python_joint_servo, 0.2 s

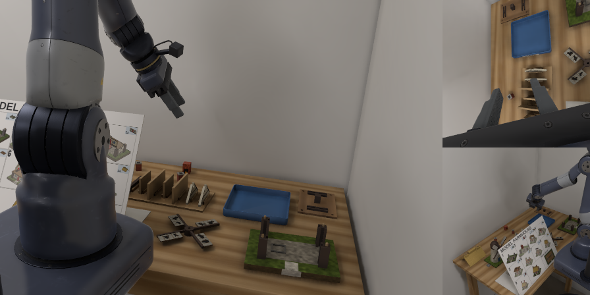R joints -16 14 110 -45 44 -60, 468 1 1090, 44 -39 -81, -88 -34 -32, 46. Torso joints 565. Base. Camera -396 -392 1305, 90 29 -32, 32 -94 6
arm.servo_j([-0.274, 0.240, 1.917, -0.785, 0.776, -1.051])
arm.gripper.move(0.046)
torso.move(0.565)
base.move(0.000, 0.000, 0.000)

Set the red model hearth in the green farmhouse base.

arm.servo_j([-0.235, 0.302, 1.834, -0.647, 0.767, -1.047])
